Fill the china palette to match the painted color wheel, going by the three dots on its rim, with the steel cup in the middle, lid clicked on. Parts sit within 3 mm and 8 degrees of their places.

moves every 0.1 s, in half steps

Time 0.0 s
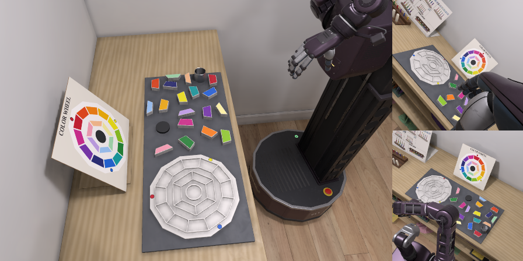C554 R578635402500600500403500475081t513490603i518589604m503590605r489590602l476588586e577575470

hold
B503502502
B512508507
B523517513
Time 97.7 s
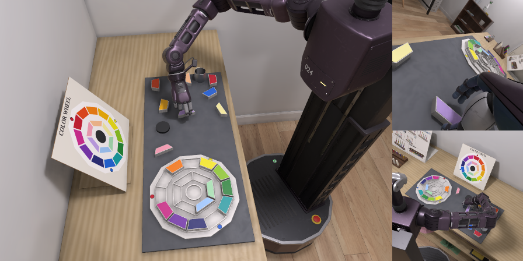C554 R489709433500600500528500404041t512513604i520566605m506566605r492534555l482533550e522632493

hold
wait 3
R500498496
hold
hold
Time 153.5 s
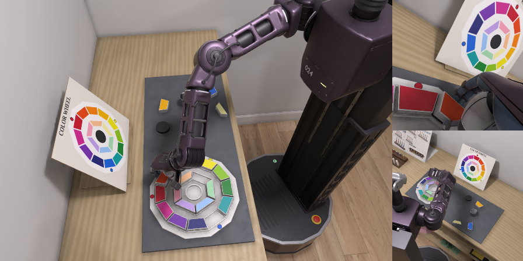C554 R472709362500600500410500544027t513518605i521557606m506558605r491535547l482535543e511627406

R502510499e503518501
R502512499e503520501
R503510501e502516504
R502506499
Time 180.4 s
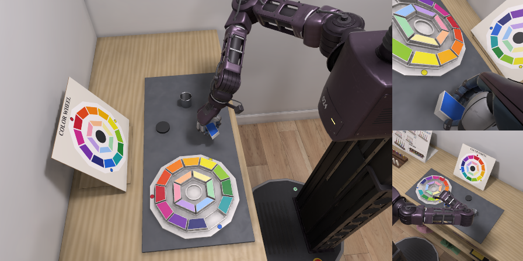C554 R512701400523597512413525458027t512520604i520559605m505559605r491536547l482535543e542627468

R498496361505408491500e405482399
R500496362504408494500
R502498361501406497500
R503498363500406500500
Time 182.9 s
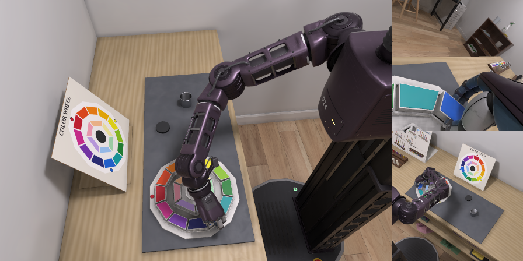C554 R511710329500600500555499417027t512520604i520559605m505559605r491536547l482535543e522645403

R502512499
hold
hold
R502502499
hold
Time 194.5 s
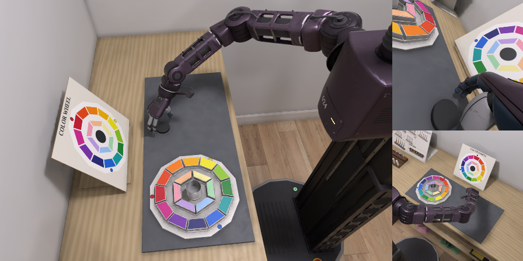C554 R467711417500600499431499427069t513499605i520580605m505580606r492534555l482533550e537637459

hold
hold
hold
hold
R503514496
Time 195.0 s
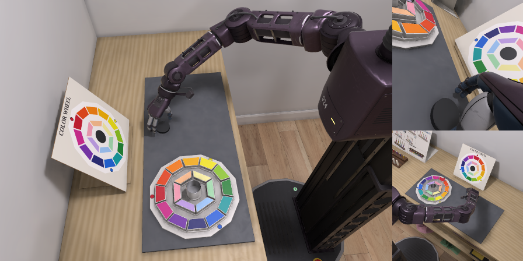C554 R467711417500600500431499427069t513499605i520580605m505580606r492534555l482533550e536638458

R503528496
R503526496
hold
hold
hold
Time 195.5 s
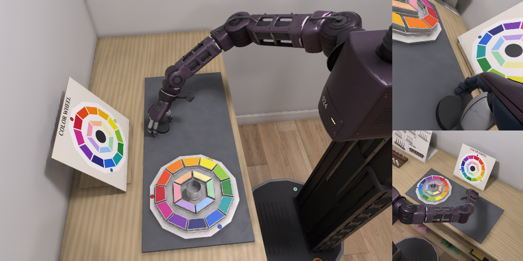C554 R467715417499600500431499427069t513499605i520580605m505580605r492534555l482533550e536640457

Rt500511500i500489500m500488500
hold
Rt500511500i500489500
Rt500499500i500501500m500499500
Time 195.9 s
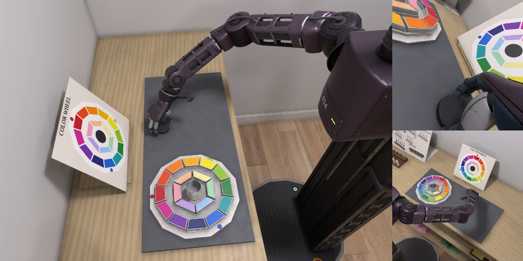C554 R467715417499600500431499427050t513508605i520570606m505571605r492534555l482533550e536640457

Rt500505500i500498500m500498500
Rt500510499i499495499m500495499r500500498l500500498
Rt501513499i499492500m500493499
Rr500500497l501500498
Rt501515498i500492499m500493499l501500498
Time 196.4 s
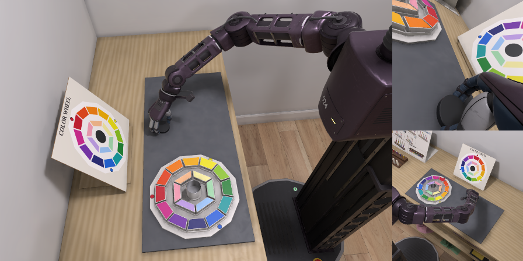C554 R467715417500600500431500427047t513510605i520569606m505569605r492534553l482533548e536640457

Rr500500498
Rr500500498l500500498
Rr500500498l500500498
hold
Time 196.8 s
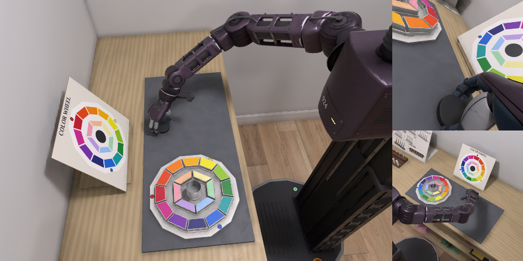C554 R467715417500600500431500427046t513510604i521568605m505568605r492533550l483533545e536640457

R501498497r499500498l500500498
R501482497
R501456497
R508426485e499444525
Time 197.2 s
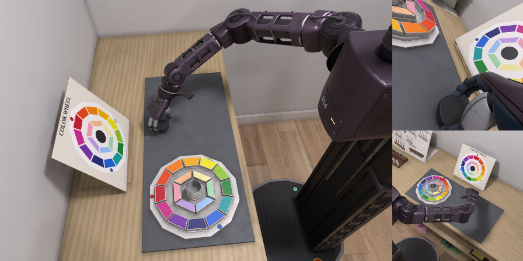C554 R467712417500600500431499427046t513510604i521568605m505568605r492533549l482533544e536638458

R521406461r500501499l500501499e497430526
R533416431e494436516
R543452404e487464495
R548484388e478490477
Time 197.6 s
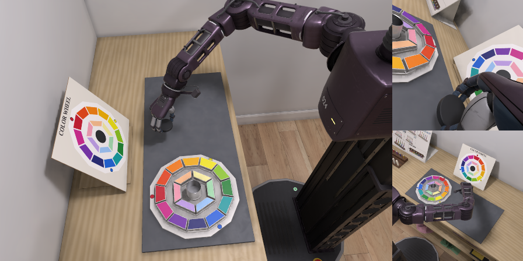C554 R473697403499600500432499427046t513510604i521568605m505568605r492534548l482534543e535627461

R550496383
R553500384499500498500r500501499l500501500
R553498384
R553498384
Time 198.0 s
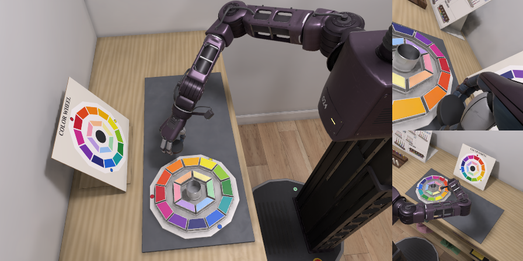C554 R483697381500600500432500427046t513510604i521568605m505568605r492535547l482535543e530629454

R551498384
R549500385e470526432
R551500384e469526422
R547500395
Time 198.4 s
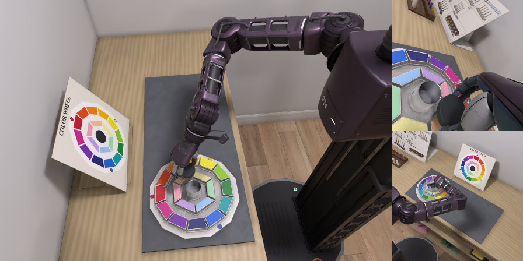C554 R491697362500600500432500427046t513510604i521568605m505568605r492535547l482535543e525635441

R537502420
R522502449
R511502477
R505500493
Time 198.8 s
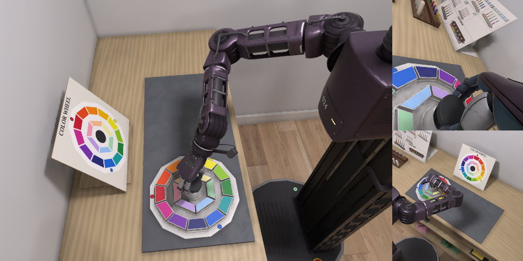C554 R496697350500600500431500427046t513510604i521568605m505568605r492535547l482535543e523638433

hold
hold
hold
R500504500
R501508502
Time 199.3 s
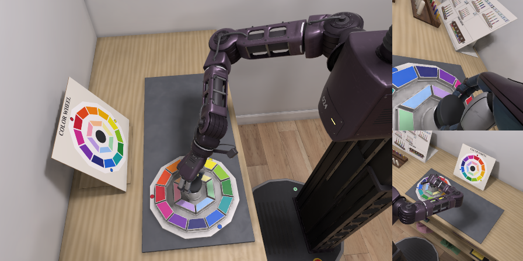C554 R496698351500600500432500427046t513510604i521568605m505568605r492535547l482535543e523639433

R501512502
R502512499
R502512499
R503512496
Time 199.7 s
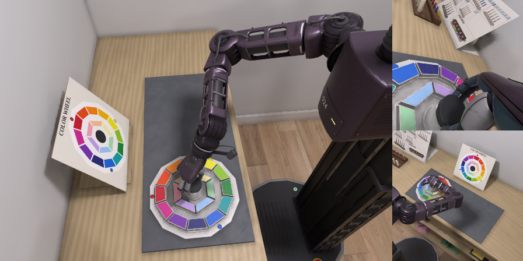C554 R496700351500600500432500427046t513510604i521568605m505568605r492535547l482535543e523640433

R504512498
R501512497
R502512499
R501512497
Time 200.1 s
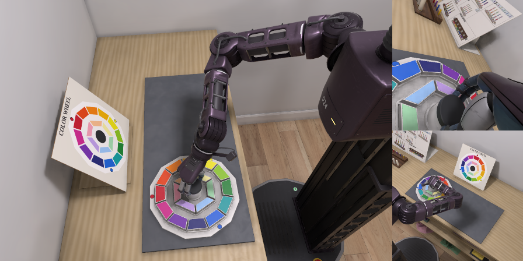C554 R496703351500600500432500427046t513510604i521568605m505568605r492535547l482535543e524641433

hold
hold
hold
R502502499t501519497i498491499m500492498r500501500
R502504499t502528493i498486498m500487497
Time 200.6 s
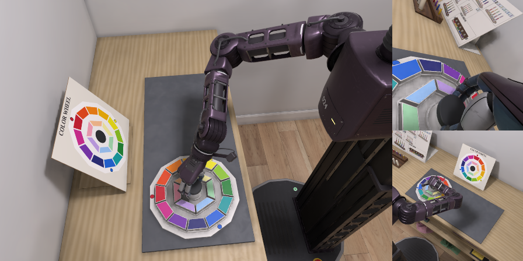C554 R496704351500600500432500427046t513510604i521568605m505568605r492535547l482535543e524642433

R502508499t502531493i498484498m500486497
R502512499t502532492i498483498m500485497
R501514497t502531492
R502518499i498483497
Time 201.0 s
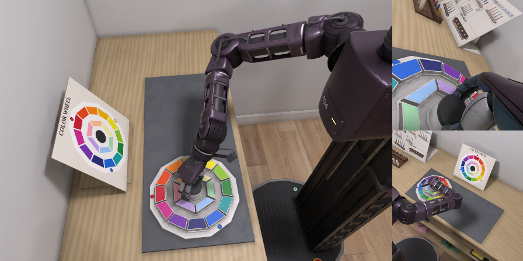C554 R496704351500600499432499427044t513511604i520568605m505568605r492536547l482535543e524643432

R502520499
R502524499
R499500498500500500500
R499496498502500499500
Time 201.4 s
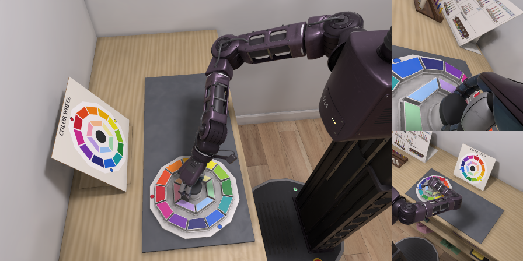C554 R497706351500600499432499427037t513515604i520564605m505566605r492536547l482535543e525644432

Rt503530491i498483497m500483496
hold
hold
hold
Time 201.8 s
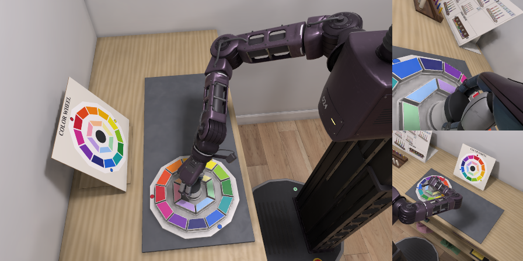C554 R496705351500600500432500427038t512514604i521564606m506566605r492536547l482535543e524643432

R502498499t503524494i498487497m499487496
Rt501508499i499496499m500495499
Rt500499500i500501500m500501500
Rt499497500i500503500m501503500
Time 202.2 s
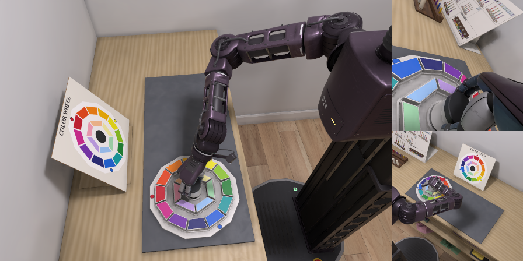C554 R496705351500600500432500427042t513512605i521566605m506567606r492536547l482535543e524643432

Rt500496500i500505500m500505500
Rt500484499i500516499m500517499r500500501l501498502
Rt500481499m499520499r500498505l500499502
Rt500488499i499510499m499513499r500499504l500498505
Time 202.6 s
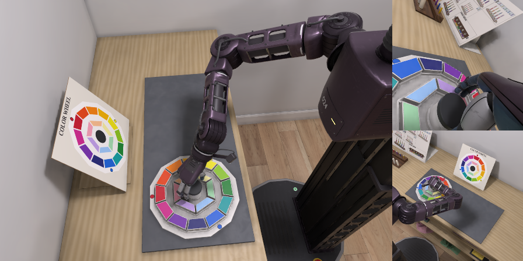C554 R496705351500600500432500427073t513497604i521580605m506584605r492535550l482534545e524643432

Rt500497500i499503500m500501500l500499504
Rm500495500r500500502l500500502
R502496499t500502501i500500501l501500501
R502474499m500498500r500500502l501500501
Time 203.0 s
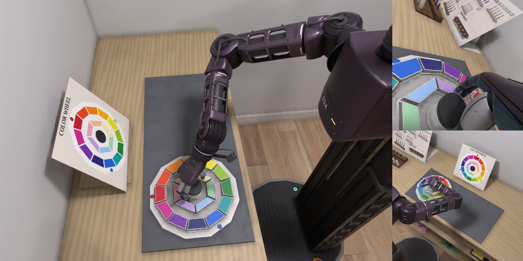C554 R496704351500600500432500427073t512497604i520582605m505581605r492534553l482533548e524643432

R504438503500502500500t500501500i500499500
R510368520500514500500r500500502l500500502e487426533
R520322541502528499500e489402547
R531356569502542499500e504420558
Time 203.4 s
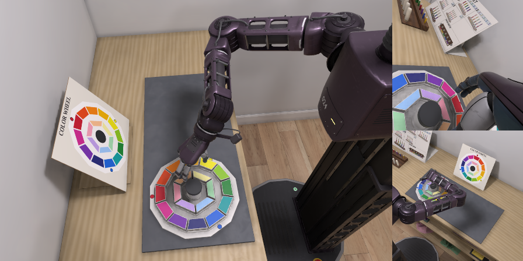C554 R498679356499600499423499436071t513498604i520581605m505581605r492534555l482533550e522631438

R538432584502550499500r500499501e514444557
R532486576502544499500e516464548
R523498553500534500500e511468532
R514502529502520499500e505480515
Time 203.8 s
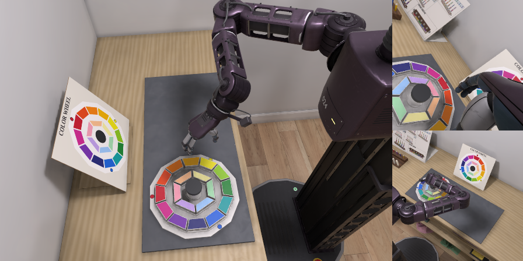C554 R504675370499600499409499458071t513497604i520581605m505581605r492534555l482533550e525623447

hold
hold
hold
hold
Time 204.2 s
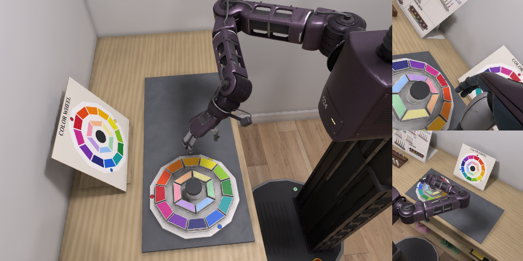C554 R504675370500600500408500460071t513497604i520581605m505581605r492533555l482533550e525622448

hold
hold
hold
hold
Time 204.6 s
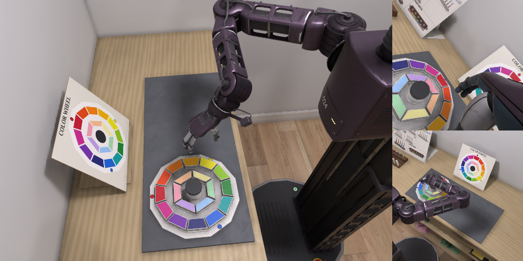C554 R504675370500600500408500460071t513497604i520581605m505581605r492533555l482533550e525622448

hold
hold
hold
hold
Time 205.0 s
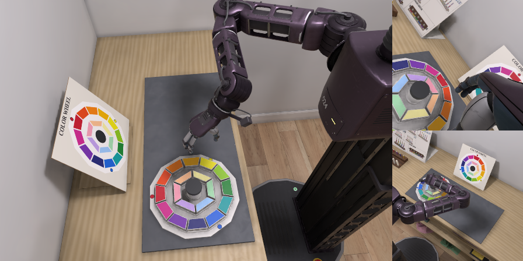C554 R504675370500600500408500460071t513497604i520581605m505581605r492533555l482533550e525622448

done
